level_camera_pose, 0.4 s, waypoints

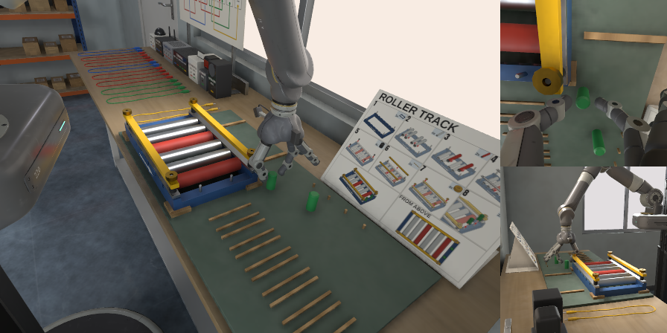R 101 475 648, 0 100 0, 84 0 55, 38, tips 0 -32 176, 30 125 157, 0 30 178, -30 125 157. Base. Camera 1363, 5 58 81, 100 -8 0
R525619412500600500584500555038t500500500i500500500m500500500r500500500 B500500500

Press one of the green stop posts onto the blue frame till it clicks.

R525620412500600500583500555039t500501500m500499500r500499500
